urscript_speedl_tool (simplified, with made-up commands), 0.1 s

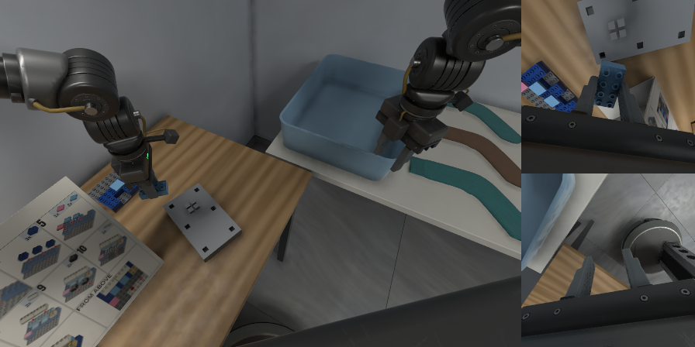R 275 404 360, 0 100 0, 42 0 -91, 42. L -262 500 349, 0 100 0, 25 0 -97, 31. Base. Head -12 52. Camera 646, 0 79 62, 100 0 0

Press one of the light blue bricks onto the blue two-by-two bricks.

right: speedl(in_tool([0.000, 0.000, 0.000, 0.00, 0.00, 0.00]), a=5)
right: rq_move(158)
left: speedl(in_tool([-0.079, -0.187, 0.074, 0.05, -0.03, -1.04]), a=5)
left: rq_move(254)
set_base([0.000, 0.000, 0.00])
set_head([0.00, 0.00])
